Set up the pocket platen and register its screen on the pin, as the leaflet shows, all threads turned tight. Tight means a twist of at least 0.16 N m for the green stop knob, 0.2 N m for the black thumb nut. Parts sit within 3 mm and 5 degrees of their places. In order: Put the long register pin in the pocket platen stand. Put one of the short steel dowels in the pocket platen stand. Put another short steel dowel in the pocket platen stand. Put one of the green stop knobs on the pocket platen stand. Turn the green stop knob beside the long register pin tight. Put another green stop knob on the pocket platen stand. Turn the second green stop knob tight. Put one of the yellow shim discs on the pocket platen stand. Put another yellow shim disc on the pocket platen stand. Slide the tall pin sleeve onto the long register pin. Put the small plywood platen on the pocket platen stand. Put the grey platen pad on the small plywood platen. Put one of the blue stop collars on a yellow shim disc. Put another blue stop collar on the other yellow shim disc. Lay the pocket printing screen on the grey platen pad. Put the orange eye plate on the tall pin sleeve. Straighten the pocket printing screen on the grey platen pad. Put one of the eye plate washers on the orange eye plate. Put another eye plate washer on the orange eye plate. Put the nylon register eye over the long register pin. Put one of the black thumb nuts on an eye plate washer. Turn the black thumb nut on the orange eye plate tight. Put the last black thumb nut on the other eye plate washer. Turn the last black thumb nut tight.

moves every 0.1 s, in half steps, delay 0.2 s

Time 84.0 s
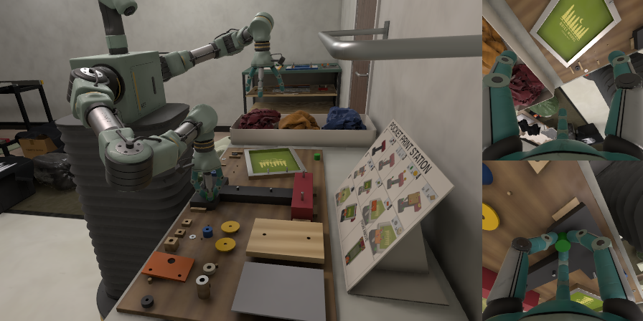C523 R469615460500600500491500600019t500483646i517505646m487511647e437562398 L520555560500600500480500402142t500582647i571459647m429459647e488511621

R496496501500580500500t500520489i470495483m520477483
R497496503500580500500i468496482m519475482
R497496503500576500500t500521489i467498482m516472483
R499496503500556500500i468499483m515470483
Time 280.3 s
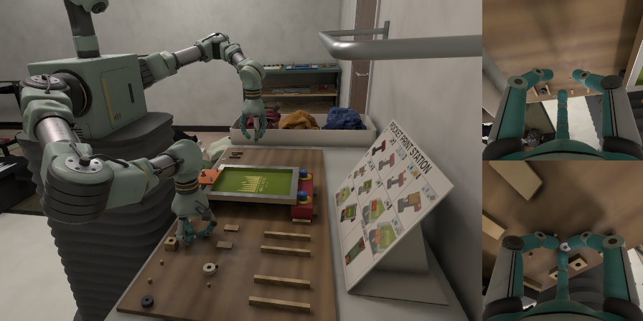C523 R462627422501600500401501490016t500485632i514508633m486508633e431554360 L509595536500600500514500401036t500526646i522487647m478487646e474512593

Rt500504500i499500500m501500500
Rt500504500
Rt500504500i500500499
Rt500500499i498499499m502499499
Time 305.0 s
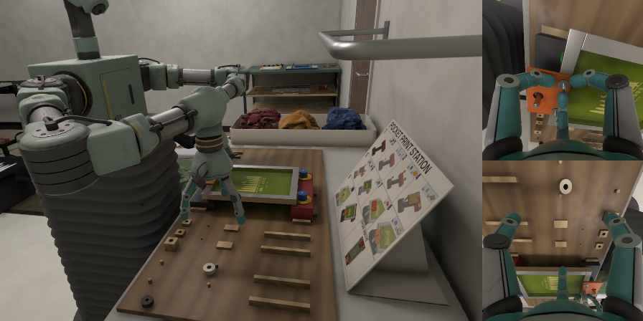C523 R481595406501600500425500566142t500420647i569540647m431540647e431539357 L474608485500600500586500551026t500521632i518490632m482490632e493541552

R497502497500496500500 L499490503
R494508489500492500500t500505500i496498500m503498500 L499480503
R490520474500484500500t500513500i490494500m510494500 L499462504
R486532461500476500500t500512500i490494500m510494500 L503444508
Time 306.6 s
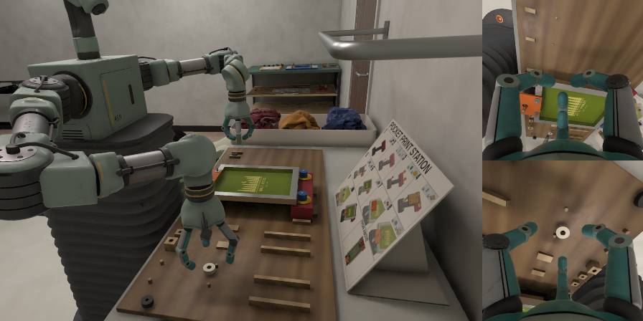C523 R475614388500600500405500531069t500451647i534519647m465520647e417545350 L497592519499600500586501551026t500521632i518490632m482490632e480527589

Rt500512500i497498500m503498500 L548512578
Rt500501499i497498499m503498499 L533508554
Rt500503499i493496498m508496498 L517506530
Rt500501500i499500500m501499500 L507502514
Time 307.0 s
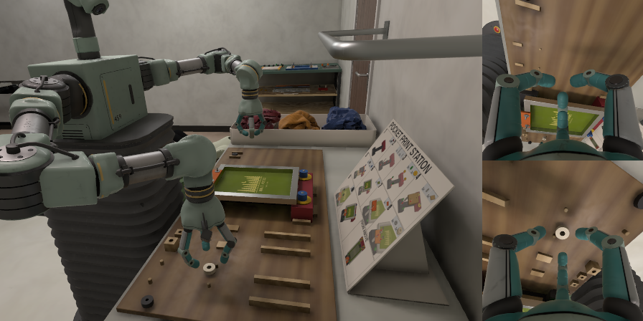C523 R475614388500600500405500531049t500465647i527515647m473516647e417545350 L507594534499600500586501551026t500521632i518490632m482490632e474528596

Rt500506500i497498499m503498499
Rt500502501i503502501m497502501
Ri501501500m499501500
Rt500502500i503502501m497502501
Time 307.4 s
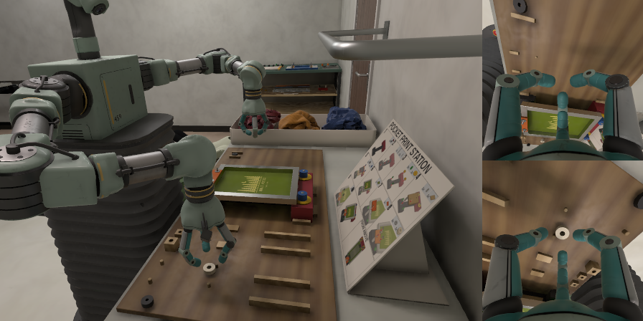C523 R475614388500600500405500531041t500468646i523513646m477513646e417545350 L509595537499600500586500551026t500521632i518490632m482490632e473528597

hold
hold
L497496499
R499498503
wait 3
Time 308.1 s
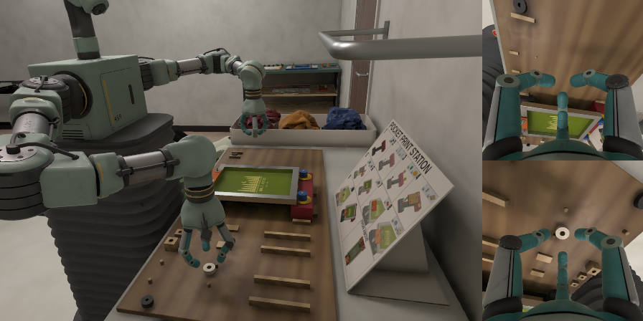C523 R475614388500600500405500531044t500470646i526515647m474515647e417545350 L509595537500600500586500551026t500521632i518490632m482490632e473528597

R499502503
R499510503
R499522503
R497532503
R497536503
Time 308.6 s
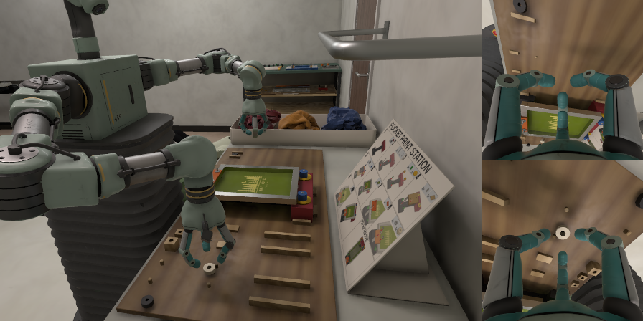C523 R475615388500600500405500531044t500470646i526515647m474515647e417545350 L509595537500600500586500551026t500521632i518490632m482490632e473528597

R498536501t500504500i496498500m504498500
R498526501t500505500i496497500m505497500
R498518501i496497500m505497500
Rt500505500i496497500m505497500
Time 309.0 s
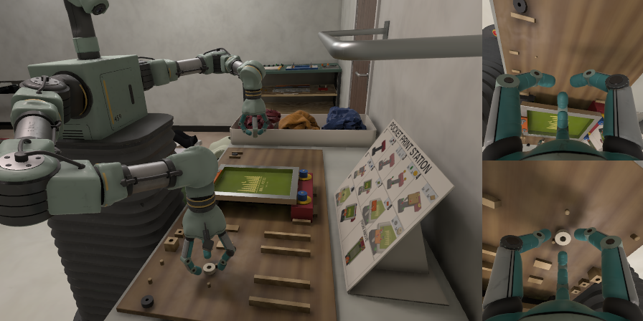C523 R475621388500600500405500531038t500473646i524514647m476514647e417548351 L509595536500600500586500551026t500521632i518490632m482490632e473528597

Rt500505500i495498500m505497500
Rt500505500i495498500m505497500
Rt500505500i495498500m505497500
Rt500505500i495497500m505497500
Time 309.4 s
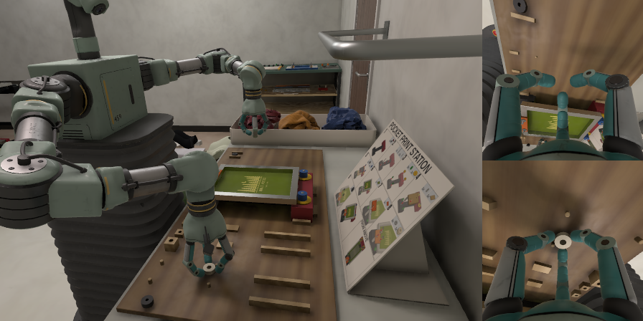C523 R475622388500600500405500531026t500479646i519511647m482510647e417549351 L509595536500600500586500551026t500521632i518490632m482490632e473528597

Rt500502499i496497498m504497498
Rt500507496i489493494m511493493
Rt500513493i482490489m518490489
Rt500515493i481490489m519490489
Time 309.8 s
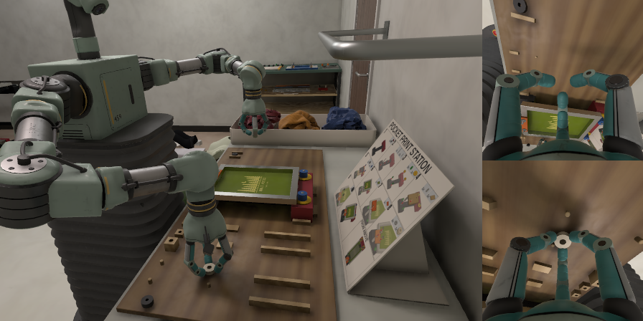C523 R475622388500600500405500531022t500480647i517509647m484509647e417549351 L509595537500600500586500551026t500521632i518490632m482490632e473528597

hold
hold
R498494501
R498486501
R498472507
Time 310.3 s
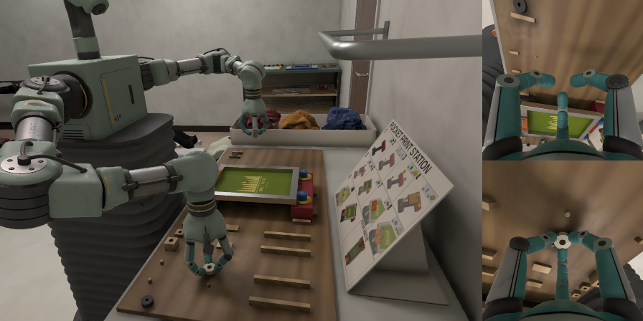C523 R475622388500600500405500531021t500481646i516510646m485508646e417549351 L509595537500600500586500551026t500521632i518490632m482490632e473528597

R495456517
R494440541502502499500
R490430565502504499500
R485428599500506500500
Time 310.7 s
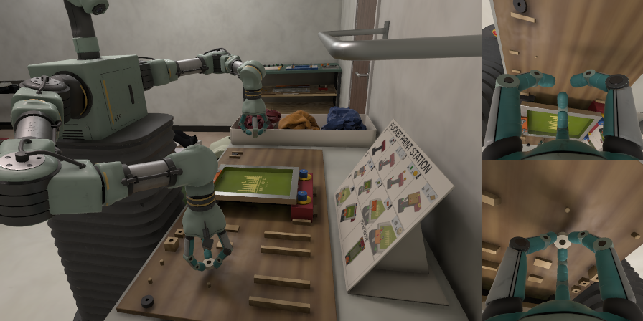C523 R475617390500600500405500531021t500481646i516510646m485508646e418547351 L509595536500600500586500551026t500521632i518490632m482490632e473528597

R481430624500508500500i483489489
R480436644500510500500
R477442653500512500500
R477448658500512500500
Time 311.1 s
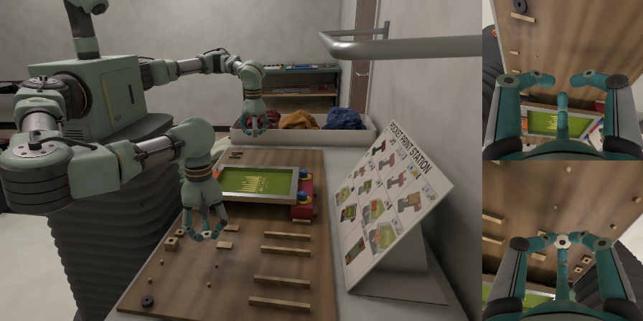C523 R473607407501600500406500535021t500481646i516509646m485508646e426544354 L509595537500600500586500551026t500521632i518490632m482490632e473528597

R475454660500510500500
R475460660500510500500
R474464663501510502500
R474468663501510502500
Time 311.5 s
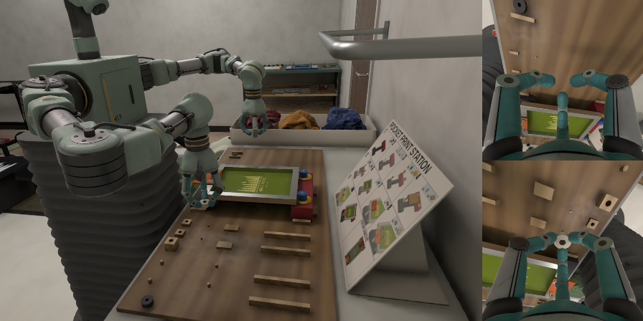C523 R470600432501600500408501540021t500481646i516509646m485508646e443544367 L509595537500600500586500551026t500521632i518490632m482490632e474528597

R474474663500510500500
R475480658500510500500
R476486651502510499500
R480490631502510499500
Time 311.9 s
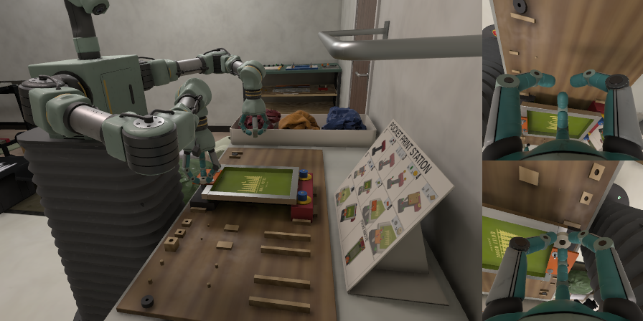C523 R466596457500600499411501545020t500481646i516510646m485508646e459545388 L509595537500600500586500551026t500521632i518490632m482490632e473528597

R481494607i484488490m516491490
R486494573t500513494i486489492m514492492
R489496546t500510495i489490494m511494494
R494498524502502499500
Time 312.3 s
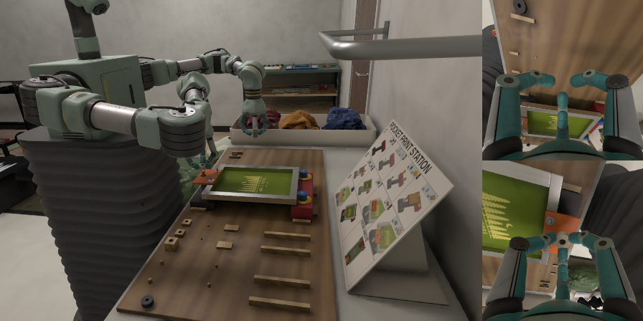C523 R464595476501600500413501549020t500481646i516510646m486509646e467546407 L509595537500600500586500551026t500521632i518490632m482490632e474528597

Rt500511495m510493495
hold
hold
hold
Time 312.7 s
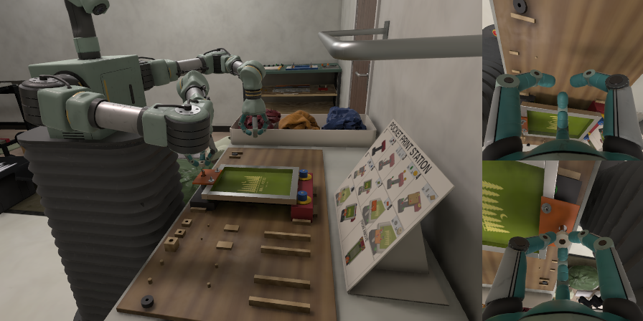C523 R463595479501600500413500550021t500480646i517509646m486508646e468547410 L509595537500600500586500551026t500521632i518490632m482490632e474528597

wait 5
R497502499
R497510499
R497516499
R497522499
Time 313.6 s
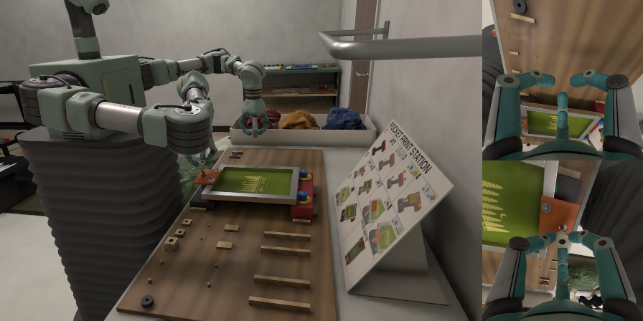C523 R463595479501600500413500550021t500480646i517509646m486508646e468547410 L509595537500600500586500551026t500521632i518490632m482490632e474528597

R497520499
R497516497
hold
R499502498500500500500
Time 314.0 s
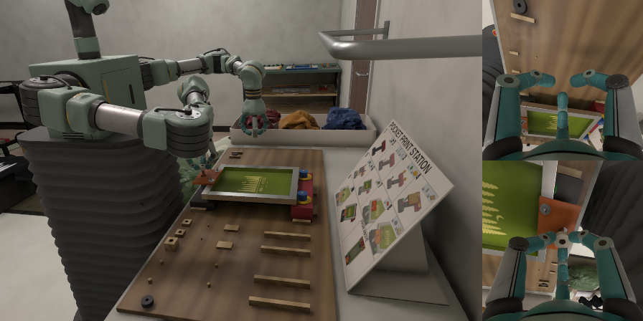C523 R463598479501600500413500550021t500480646i517509646m486508646e467549410 L509595537500600500586500551026t500521632i518490632m482490632e474528597

Rm509493495
hold
R497498499
hold
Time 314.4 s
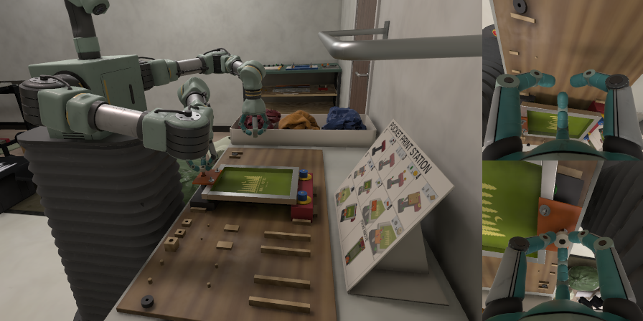C523 R463599479500600500413500550021t500480646i517509646m485508646e467550409 L509595537500600500586500551026t500521632i518490632m482490632e474528597

hold
hold
hold
R497498497
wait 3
R497508499
R496516499t501512495i489490494m508493496
R496524499
R496522499
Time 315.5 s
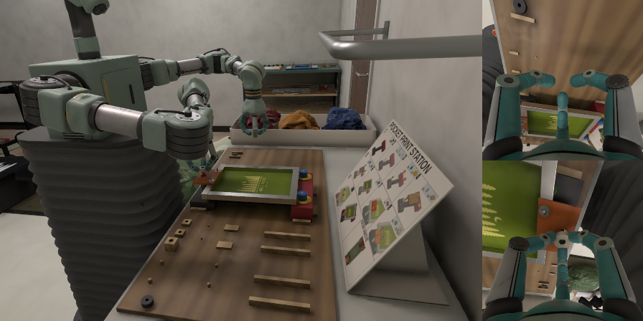C523 R463600479500600500413500550021t500480646i517509646m485508646e467550409 L509595537500600500586500551026t500521632i518490632m482490632e474528597

R496516499
R496510499
R497506499
R497504499
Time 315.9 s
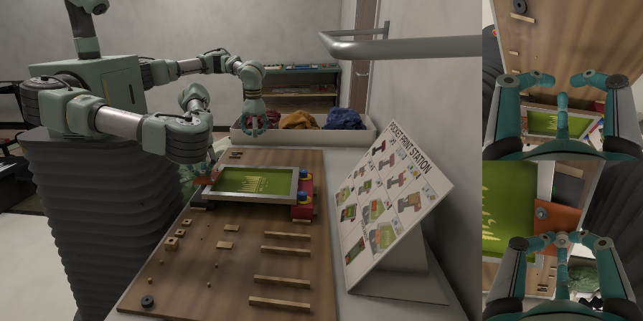C523 R463603479500600500413500550021t500480646i517509646m485508646e467553409 L509595537500600500586500551026t500521632i518490632m482490632e474528597

Rt501514493i487489492m511493494
Rt501515492i486487491m513492492
Rt501517492i484486490m515490491
Rt501516492
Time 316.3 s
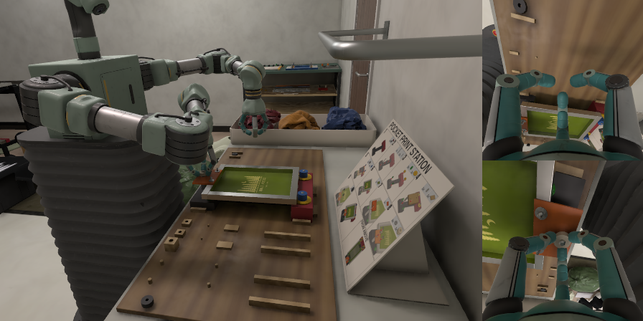C523 R463604479501600500413500550021t500480646i516509646m485508646e467553409 L509595537500600500586500551026t500521632i518490632m482490632e474528597

Rt501516493
Rt501516493m514491492
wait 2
R497498499
R497494499
R499494496
R499498496
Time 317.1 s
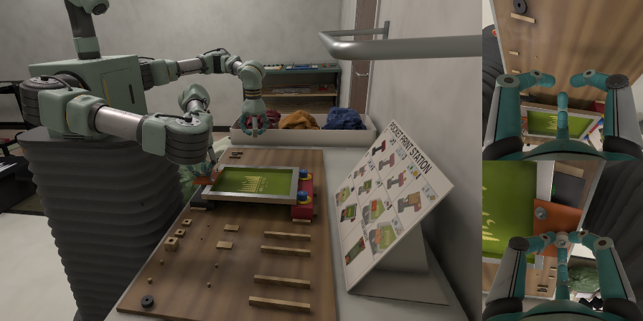C523 R463604479500600500413500550021t500480646i517509646m485508646e467553409 L509595537500600500586500551026t500521632i518490632m482490632e474528597

R499498498t501512494i489490494m507495496
R500498500
R499498503t501513494
R497498503t501513494
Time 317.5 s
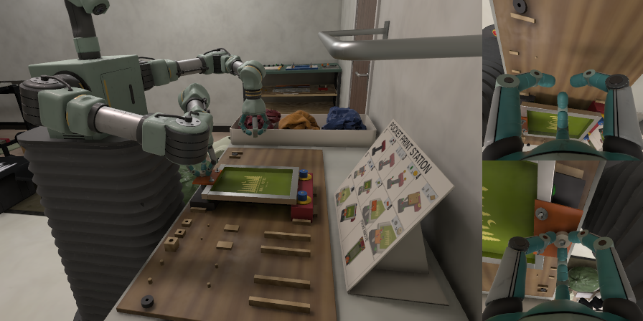C523 R463603479500600500413500550021t500480646i517509646m485508646e467553409 L509595537500600500586500551026t500521632i518490632m482490632e474528597

R494498500
R494498496
R496498495
R499498496
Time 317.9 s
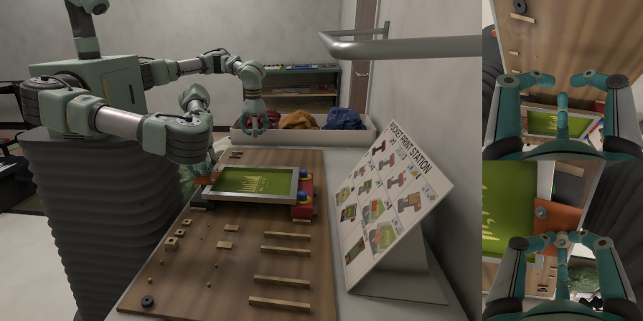C523 R463604479500600500413500550021t500480646i517509646m485508646e467553409 L509595537500600500586500551026t500521632i518490632m482490632e474528597

R499500498
R500502500
hold
hold
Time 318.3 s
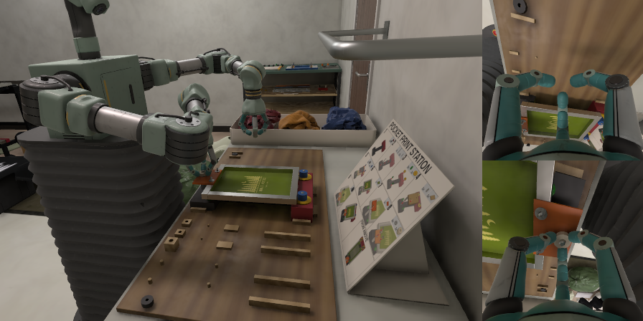C523 R463604479500600500413500550021t500480646i517509646m485508646e466553409 L509595537500600500586500551026t500521632i518490632m482490632e474528597

R497500499
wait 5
R499498498
R500498500t501510496i491492495m505495498
Rt500503499i497497499m502498500
R500498500500498500500t500499500i501500500m499500500
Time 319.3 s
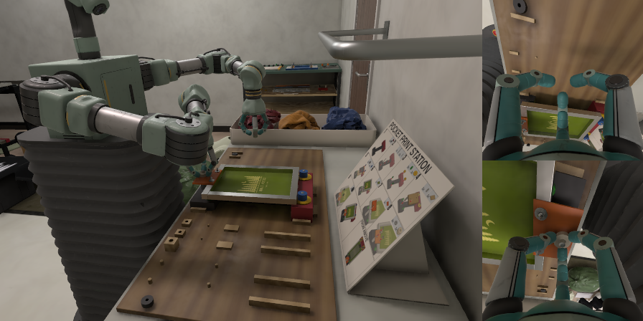C523 R463604479500600500413500550021t500480646i517509646m485508646e466553409 L509595537500600500586500551026t500521632i518490632m482490632e474528597

Rt500498500i502501500m498501500
Rt500497500i503501500m497502500
Rt500496500i504502500m496502500
Rt500495500i506503500m492505500
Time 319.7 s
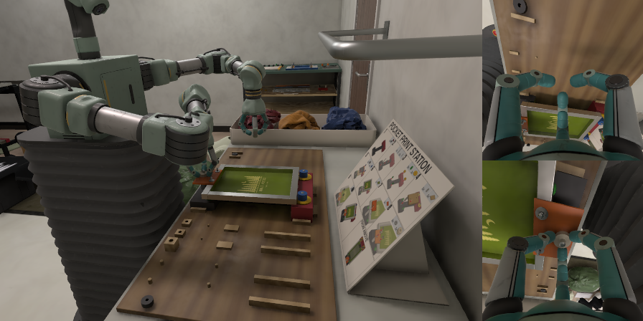C523 R463604479500600500413500549025t500478646i519510646m484509647e467553409 L509595537500600500586500551026t500521632i518490632m482490632e474528597

Rt500497500i506504500m492505500
hold
Ri502502500m499501500 Lt500500501i500500501m500500501
Ri499500500 Lt500507506i506496506m494496506
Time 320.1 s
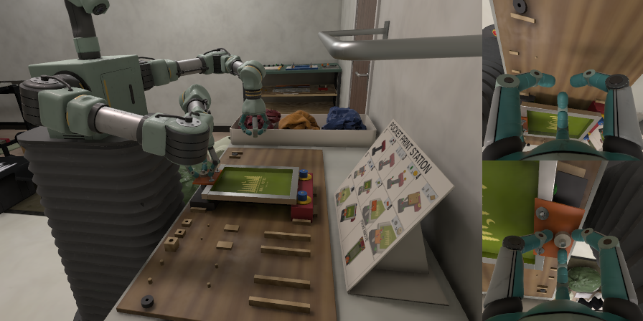C523 R464604479500600500413500549038t500473646i524513646m476513646e467553409 L509595537500600500586500551026t500521632i518490632m482490632e474528597

Lt500521513i522487515m478487515
Lt500546515i537478515m462478515
Lt500549508i543475507m457475507
Lt500533501i529483500m471483500
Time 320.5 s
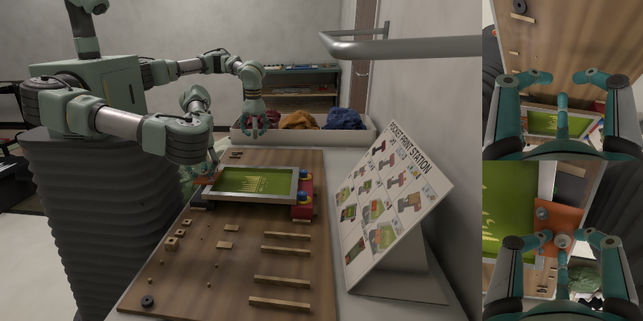C523 R463604479500600500413500549039t500473646i524514646m476514646e467553409 L509595537500600500586500551057t500536643i532481644m468482644e474528597

Lt500517497i517490497m483490497
Lt500507498i507496498
hold
hold
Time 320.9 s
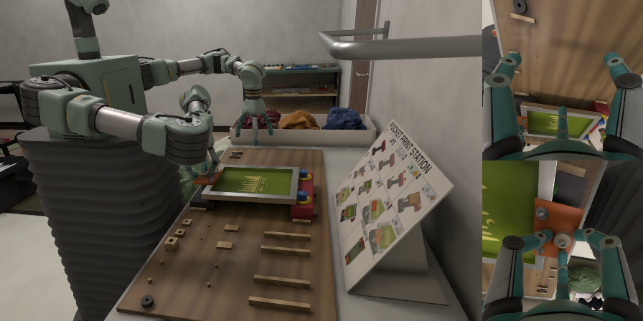C523 R463604479500600500413500549038t500473646i524514646m476514646e467553409 L509595537500600500586500551142t500580647i569460647m431460647e474528597

R497490497t500499500 L494500502500496500500
R499480496 L488502509500492500500t500495500i497502500m504502500
R507462495e504482499 L478510523500482500500t500487500i490506500m510506500
R519446493t500504500i497498500m503498500 L467516538499474498500t500488500m510506500
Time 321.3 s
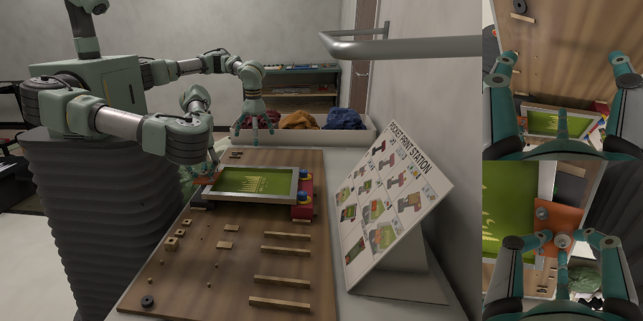C523 R463604479500600500413500549039t500473646i524514646m476514646e467552409 L508595537500600500585500552142t500582647i570459647m429459647e473528598

R546440485m504498500 L455524552499464498500t500491499i491505499m509505499e457516545
R575444477t500504500i496498500m504498500 L448532562502456499500t500494500i491505500m509505500e449516553
R609458467t500504500i496498500m504498500 L442540568500450500500t500495500i491506500m509506500
R634474460t500504500i496498500m504498500 L442544568500448500500t500495500i490506500m510506500
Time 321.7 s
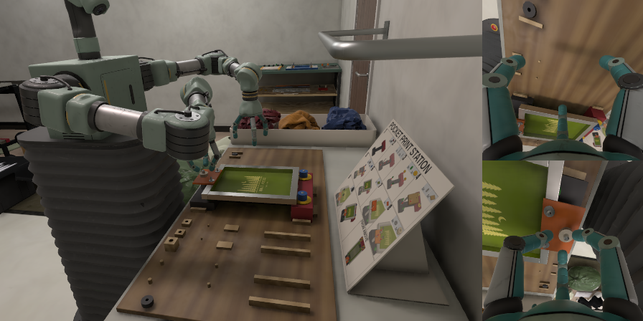C523 R468597478500600500413500549033t500476646i521512646m479512646e467547408 L504598543500600500577500563118t500567646i558466647m442466647e467530604

R651490453t500504500i496498500m504498500 L444546567500448500500t500494500i491506500m510506500
R659500451t500504500i496498500m504498500 L445548565500450500500t500493500i490506500m510505500
R662510449499502498500t500504500i496498500m504498500 L449546559500454500500t500492500i490506500m510506500
R662518449t500504500i496498500m504498500 L453542553500458500500t500492500i490506500m510506500
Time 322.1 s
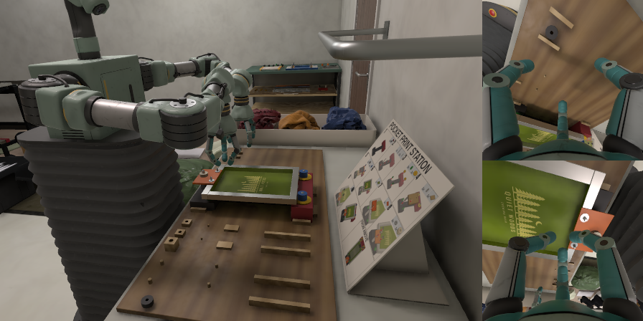C523 R488593472500600500413500549023t500481646i517510646m483510646e467541405 L495605553500600500557500582095t500560647i547473647m454474647e457534613

R661526450t500504500i496498500m504497500 L462534542500464500500t500491500i490506500m510506500
R657532451t500504500i496498500m504497500 L469528532500472500500t500491500i489506500m511506500
R642534457t500504500i496497500m504497500 L478520523500480500500t500489500i489506500m511506500
R622534462t500504500i496497500m504498500 L486512514502488499500t500488500i489506500m511506500
